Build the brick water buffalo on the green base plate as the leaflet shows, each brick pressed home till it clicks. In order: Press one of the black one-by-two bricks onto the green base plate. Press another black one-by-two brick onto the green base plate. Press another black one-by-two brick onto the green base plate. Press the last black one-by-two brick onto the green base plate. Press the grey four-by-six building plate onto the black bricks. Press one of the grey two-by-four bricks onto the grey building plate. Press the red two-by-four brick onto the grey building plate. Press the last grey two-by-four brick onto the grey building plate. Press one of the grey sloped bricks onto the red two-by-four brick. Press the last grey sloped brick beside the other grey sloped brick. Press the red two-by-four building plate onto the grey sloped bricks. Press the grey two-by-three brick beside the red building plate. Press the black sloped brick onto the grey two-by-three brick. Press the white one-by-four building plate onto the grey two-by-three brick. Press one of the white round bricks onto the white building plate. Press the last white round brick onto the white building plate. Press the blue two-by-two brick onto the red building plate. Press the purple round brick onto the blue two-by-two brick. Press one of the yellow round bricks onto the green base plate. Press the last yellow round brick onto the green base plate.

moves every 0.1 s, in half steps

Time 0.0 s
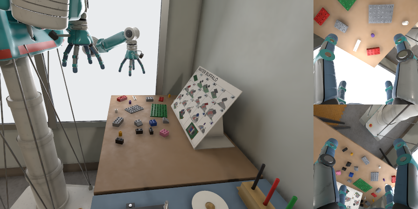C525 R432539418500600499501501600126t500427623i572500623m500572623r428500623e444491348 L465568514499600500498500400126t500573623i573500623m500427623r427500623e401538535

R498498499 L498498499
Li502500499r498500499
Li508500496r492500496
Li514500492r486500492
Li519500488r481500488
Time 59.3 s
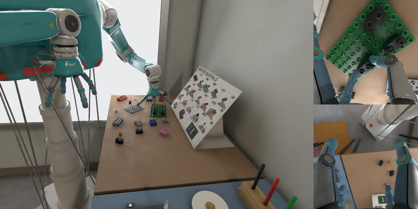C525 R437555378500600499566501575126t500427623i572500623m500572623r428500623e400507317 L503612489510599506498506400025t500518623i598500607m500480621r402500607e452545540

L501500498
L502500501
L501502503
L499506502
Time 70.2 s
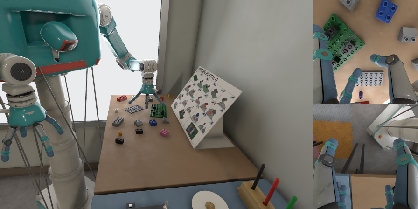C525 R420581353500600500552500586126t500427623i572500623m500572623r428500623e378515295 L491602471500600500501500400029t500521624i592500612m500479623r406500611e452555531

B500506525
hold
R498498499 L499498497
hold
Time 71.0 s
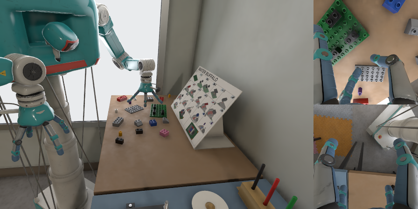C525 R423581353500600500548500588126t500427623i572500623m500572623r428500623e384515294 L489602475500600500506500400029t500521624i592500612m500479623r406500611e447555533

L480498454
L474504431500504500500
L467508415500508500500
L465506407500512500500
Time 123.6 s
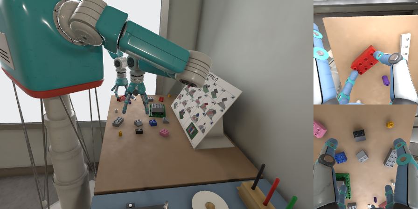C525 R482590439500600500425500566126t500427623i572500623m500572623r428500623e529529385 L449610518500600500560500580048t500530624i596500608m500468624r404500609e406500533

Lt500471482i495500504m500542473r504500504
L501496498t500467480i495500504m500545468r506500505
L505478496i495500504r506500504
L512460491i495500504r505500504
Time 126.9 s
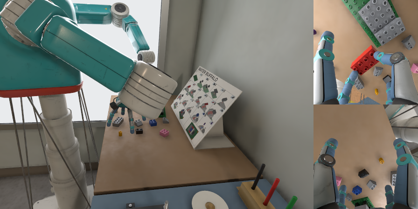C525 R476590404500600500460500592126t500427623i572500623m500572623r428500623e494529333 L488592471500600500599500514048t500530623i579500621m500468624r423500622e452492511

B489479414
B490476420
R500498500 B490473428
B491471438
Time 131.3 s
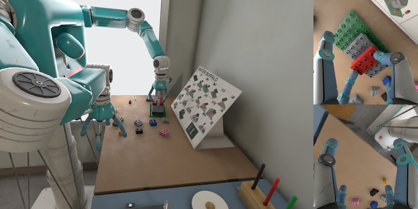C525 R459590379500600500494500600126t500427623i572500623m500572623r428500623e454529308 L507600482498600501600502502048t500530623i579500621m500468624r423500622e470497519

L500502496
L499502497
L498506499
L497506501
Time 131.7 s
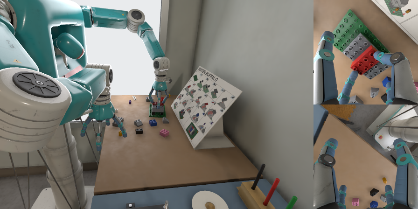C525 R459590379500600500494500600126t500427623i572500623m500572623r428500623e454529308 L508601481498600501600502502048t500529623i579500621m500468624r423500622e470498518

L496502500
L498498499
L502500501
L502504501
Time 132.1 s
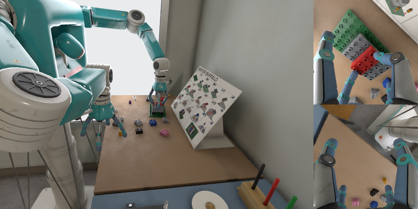C525 R459590379500600500494500600126t500427623i572500623m500572623r428500623e454529308 L508602481498600501600502502048t500529623i579500621m500468624r423500622e470499518

L497508501
L496518503
L495528502499500497500
L495530502500500496500
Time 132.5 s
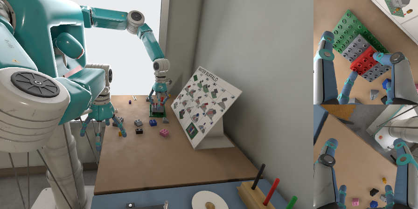C525 R459590379500600500494500600126t500427623i572500623m500572623r428500623e454529308 L508603481499600500600501502049t500528622i579500621m500466624r423500622e470500518

L495528502e502514492
L496526503500502504500e504520489
L498524503500502512500
L496524503
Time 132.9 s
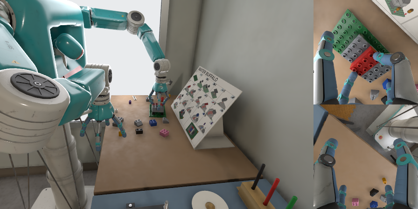C525 R459590379500600500494500600126t500427623i572500623m500572623r428500623e454529308 L508603481497600500600503502049t500527622i579500621m500465623r423500622e470501517

L495524502501500503500
L492516502501500498500t500471484i499500500r501500500
L492506502500500496500
L492500502
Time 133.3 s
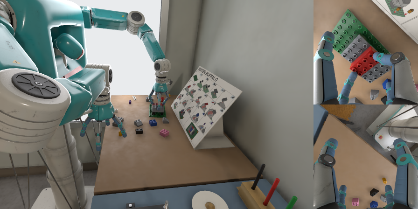C525 R459590379500600500494500600126t500427623i572500623m500572623r428500623e454529308 L508603481497600501600502502049t500528622i578500621m500466623r424500622e470500517

L495494502t500470483i498500501m500547470r501500500
hold
hold
hold
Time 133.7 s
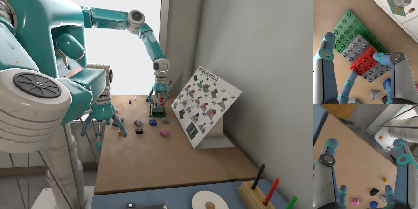C525 R459590379500600500494500600126t500427623i572500623m500572623r428500623e454529308 L508603482498600501600502502049t500528622i576500622m500466623r425500622e470499517

hold
L497496501r499500500
L497494501t500477489i505500497m500539480r494500497
L500490500t500492497i512500493m500519494r488500494
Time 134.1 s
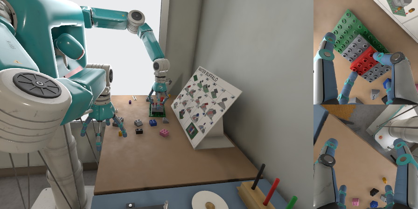C525 R459590379500600500494500600126t500427623i572500623m500572623r428500623e454529308 L508602482498600501600502502049t500528622i576500622m500466623r424500621e470499518

L498474499t500504501i519500487m500503500r486500492
L493456496500496500500t500505501i514500491m500500499r489500493
L474452481500484500500t500505501i510500492m500499500r489500492e499454497
L451460464500470500500t500503500e500448488
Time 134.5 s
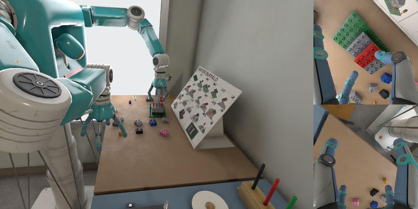C525 R459590379500600500495500600126t500427623i572500623m500572623r428500623e454529308 L505595480498600500600502507052t500533623i594500611m500468623r409500613e470492518

L434478450500458500500t500501500e503456474
L424496444500448500500r498500498e506462457
L424504444500444500500t500499500i501500500
L426504447500442500500e506486457
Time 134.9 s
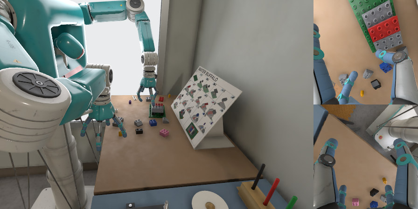C525 R459590379500600500494500600126t500427623i572500623m500572623r428500623e454529308 L490593468499600500591501542054t500534623i596500608m500467623r405500610e470484510

L432504450500442500500r498500498e505498466
L432504450500442500500e506500457
L432502449500442500500
L431502448500442500500
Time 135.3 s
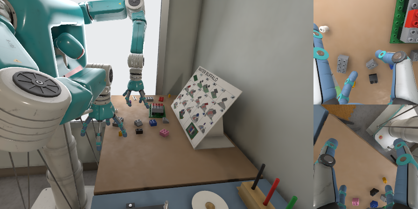C525 R459590379500600500495500600126t500427623i572500623m500572623r428500623e454529308 L476594457500600500565501576053t500533623i596500609m500467623r406500610e471482501

L428506448500446500500
L432508450500450500500
L442514456500458500500
L453522465500468500500
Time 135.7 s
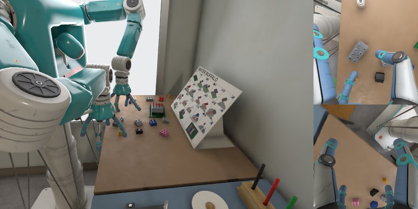C525 R459590379500600500495500600126t500427623i572500623m500572623r428500623e454529308 L463596448500600500537500593053t500533623i596500609m500467623r406500610e472486490

L471528479500478500500
L487530490500486500500
L495518497
hold
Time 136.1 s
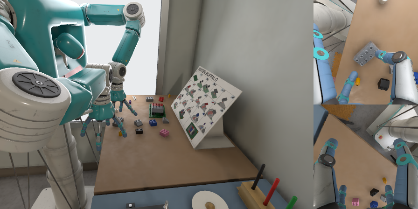C525 R459590379500600500494500600126t500427623i572500623m500572623r428500623e454529308 L457603444500600500523500597053t500533623i596500609m500467623r406500610e472492487

hold
L499518502
L501536503502502501500e499530486
L501532503
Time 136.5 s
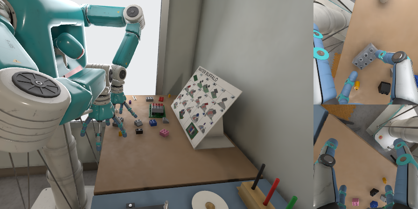C525 R459590379500600500494500600126t500427623i572500623m500572623r428500623e454529308 L457607444500600500524500597053t500533623i596500609m500467623r405500610e472496485

L499520502
L497510501
L498504499
hold
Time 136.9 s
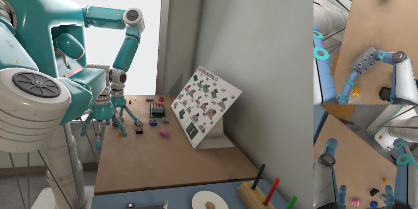C525 R459590379500600500495500600126t500427623i572500623m500572623r428500623e454529308 L458610444500600500524500597053t500533623i596500609m500467623r405500610e472498485

hold
L499498502
hold
Lt500496500m500505500r498500498
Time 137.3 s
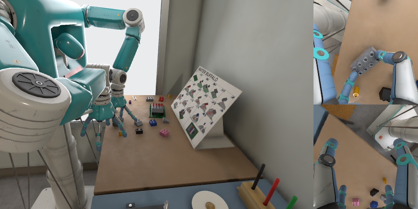C525 R459590379500600500495500600126t500427623i572500623m500572623r428500623e454529308 L458610444500600500524500597053t500533623i596500609m500467623r405500610e472499485

Lt500488500m500512500
Lt500488500m500512500
Lt500494498m500510497
L498496499i499500501r499500499
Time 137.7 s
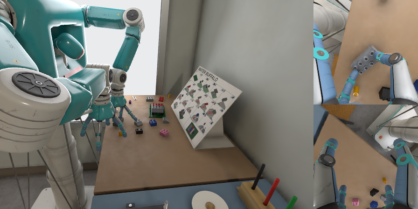C525 R459590379500600500495500600126t500427623i572500623m500572623r428500623e454529308 L458610444500600501524500597047t500529625i596500609m500469625r406500610e472498485

L500478500500502500500t500497497i498500502m500510495r500500499
L504456505498506499500t500495498i497500502m500510496r501500500
L522446522498516499500t500493498i497500502m500511496
L544450540500530500500t500492497m500512495r499500499
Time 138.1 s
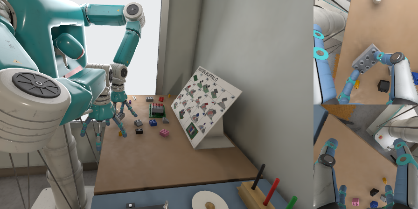C525 R459590379500600500495500600126t500427623i572500623m500572623r428500623e454529308 L460603446500600500530500595044t500529623i593500611m500472623r410500613e472491488

L562460557500542500500t500491497i496500503m500513495r498500499
L569470566500550500500t500490496m500514494
L570476567500554500500t500489496m500516494
L570476564501558498500t500488495i497500502m500517493r500500499e493490570
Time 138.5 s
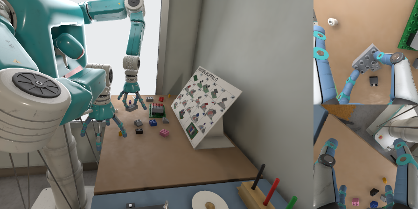C525 R459590379500600500495500600126t500427623i572500623m500572623r428500623e454529308 L474596460500600500561500579044t500529623i589500614m500472623r409500613e471482500

L566476562501560498500t500487495m500518492r501500501e491502577
L564478561500560500500t500486495i498500502m500520492r503500502
L568478563500558500500t500485494i498500502m500521491r505500503
L568478563501558498500t500484494m500522490r503500502
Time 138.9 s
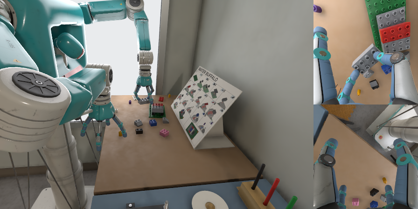C525 R459590379500600500495500600126t500427623i572500623m500572623r428500623e454529308 L487592471500600500586500551044t500529623i588500615m500472623r410500614e469483516

L566478562501554498500t500483493i499500500m500523489r503500502
L563482560500548500500m500525488r502500502
L556494552500538500500t500482492i499500500m500526487r503500502
L543508542501528498500t500481492i498500501m500527487e498522512
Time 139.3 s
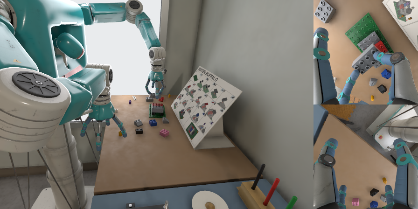C525 R459590379500600500495500600126t500427623i572500623m500572623r428500623e454529308 L503589486500600500599500513044t500529623i586500616m500472623r414500617e466487526

L525522525501518498500t500480491i497500502m500528485r501500500
L511526509500512500500t500479491m500529485r501500500
L502518501498506499500t500478490i498500502m500530484r502500501
Li498500501m500531483
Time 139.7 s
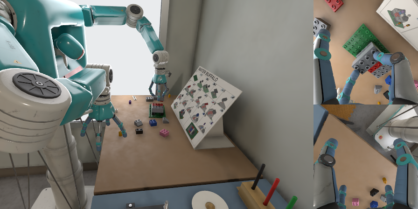C525 R459590379500600500495500600126t500427623i572500623m500572623r428500623e454529308 L507594490499600500600500503044t500529623i583500618m500472623r416500617e467492526

Lt500477489i498500501m500532482r502500501
Lt500476488m500533481r502500501
L500496500i507500495m500534480r494500496
Li515500489r484500489
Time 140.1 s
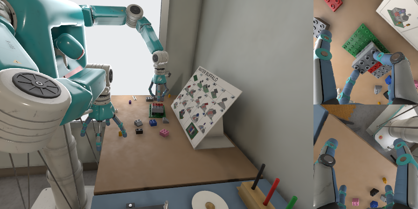C525 R459590379500600500495500600126t500427623i572500623m500572623r428500623e454529308 L507594490500600500600500503044t500529623i583500618m500472623r418500618e467492526

Li515500489r484500488
Li511500491
hold
Lr496500495
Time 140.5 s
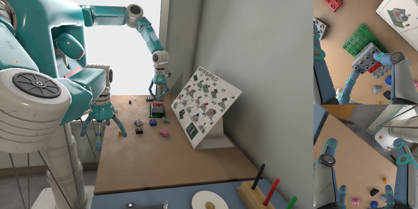C525 R459590379500600500495500600126t500427623i572500623m500572623r428500623e454529308 L507594490500600500600500503044t500529623i597500607m500472623r404500609e467492526

hold
hold
hold
hold
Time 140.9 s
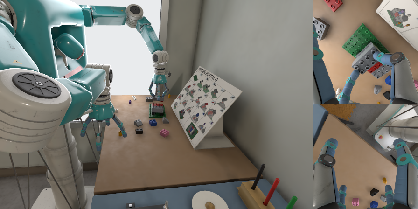C525 R459590379500600500495500600126t500427623i572500623m500572623r428500623e454529308 L507594490500600500600500503044t500529623i598500606m500472623r404500608e467492526

L491508495501502498500
L487516490504502497500
L490518492504502497500
L497514498
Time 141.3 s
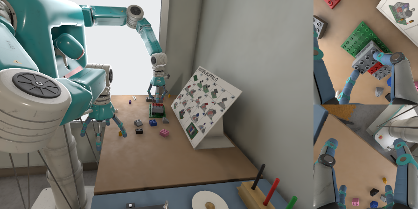C525 R459590379500600500495500600126t500427623i572500623m500572623r428500623e454529308 L506597488502600502600498502044t500529623i598500606m500472623r403500608e468493524

L497514501
L497514501
L499508497
L498502495
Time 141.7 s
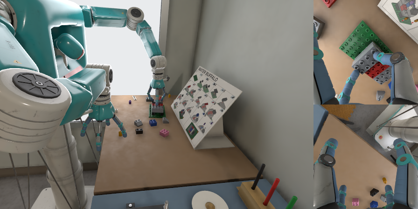C525 R459590379500600500495500600126t500427623i572500623m500572623r428500623e454529308 L505600488502600502600498501044t500529623i598500606m500472623r403500608e468495524

L499502497
L497506501
L497504501
hold
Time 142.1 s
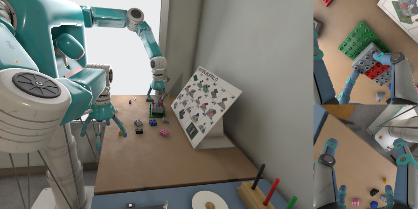C525 R459590379500600500495500600126t500427623i572500623m500572623r428500623e454529308 L505601488502600502600498501044t500529622i598500606m500472623r403500608e468496523

L498502499
L500504500
L500506500
L499512502e501504494
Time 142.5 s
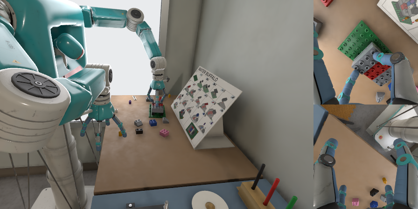C525 R459590379500600500495500600126t500427623i572500623m500572623r428500623e454529308 L506601488502600502600498501044t500528622i598500606m500471623r403500608e468497523

L497522501498500499500
L497532501499500497500
L495536502499500497500r496500496
L496536503
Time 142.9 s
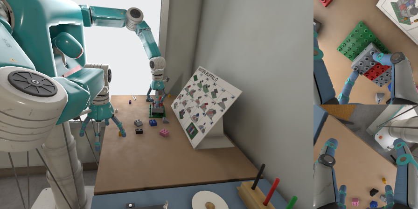C525 R458590379501600500495500600126t500427623i572500623m500572623r428500623e454529308 L506602488505600501600495502044t500528621i598500606m500470622r403500608e468496523

L504500500
Lr498500498
L504502500
Lr500500499
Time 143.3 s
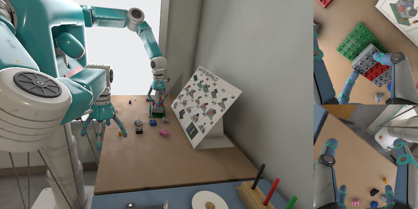C525 R459590379500600500495500600126t500427623i572500623m500572623r428500623e454529308 L506602488504600501600496502044t500528622i598500606m500471622r401500605e468496523

hold
hold
L500494500
L497488501
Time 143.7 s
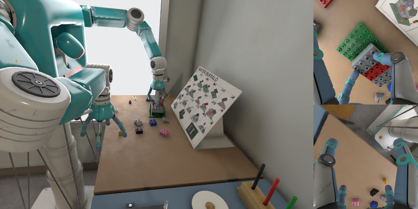C525 R459590379500600500495500600126t500427623i572500623m500572623r428500623e454529308 L506602488504600501600496502044t500528622i598500606m500471622r404500608e468496523

L497488501
hold
L500496500
hold
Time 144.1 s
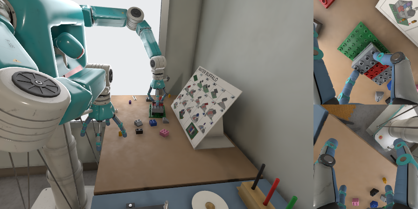C525 R459590379500600500495500600126t500427623i572500623m500572623r428500623e454529308 L506600488504600501600496502044t500528622i598500606m500471622r404500609e468495523

hold
L497496496501500503500
L496498495500500504500
L497502498
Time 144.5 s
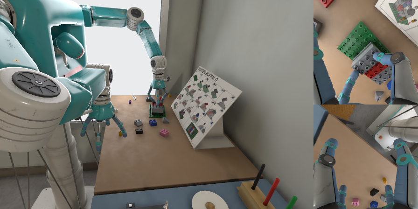C525 R459590379500600500495500600126t500427623i572500623m500572623r428500623e454529308 L506600487503600501600497502044t500528622i598500606m500471623r404500609e468496523

L499506502
L497504501
L497502498
L500500500
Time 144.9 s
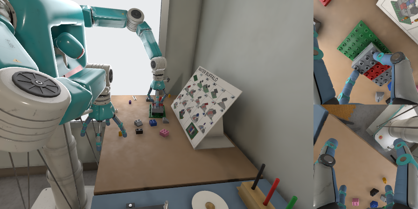C525 R459590379500600500495500600126t500427623i572500623m500572623r428500623e454529308 L506602487502600501600498502044t500528622i598500606m500471623r404500609e468497523

L502500501
L499504502
L497510501
L497520501501500498500
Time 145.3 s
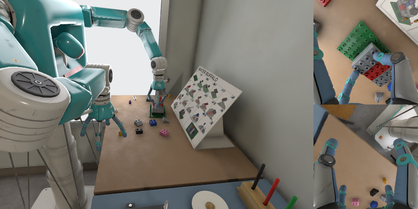C525 R459590379500600500495500600126t500427623i572500623m500572623r428500623e454529308 L506602488502600501600498502044t500528622i598500606m500471622r404500609e468497523

L497530501499500497500
L496530503499500497500e502514492
L497528501r495500495
L499528502502500505500
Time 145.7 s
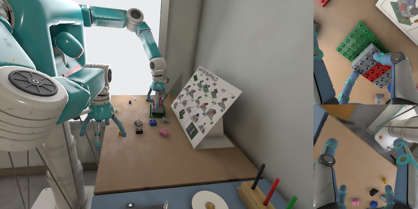C525 R458589379501600500495500600126t500427623i572500623m500572623r428500623e454529308 L506603488505600501600495502044t500528622i598500606m500471621r404500609e468497522

L499526502500500512500r496500496
Lr498500498
hold
L495518502500500500500
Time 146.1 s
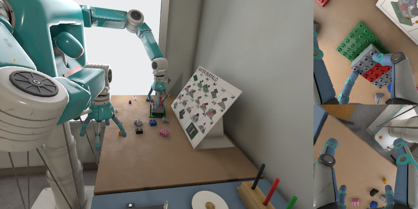C525 R458590379500600500495500600126t500427623i572500623m500572623r428500623e454529308 L507603488501600501600499502044t500526621i598500606m500469622r400500605e469499522

L493510501499500497500
L495502502
L495498502
L496496500
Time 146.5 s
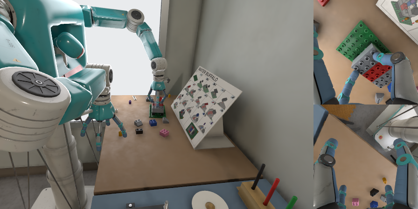C525 R459590379500600500495500600126t500427623i572500623m500572623r428500623e454529308 L506603488502600500600498502044t500528621i598500606m500471622r400500605e468497523

L497496501
hold
hold
Lt500482493m500528487
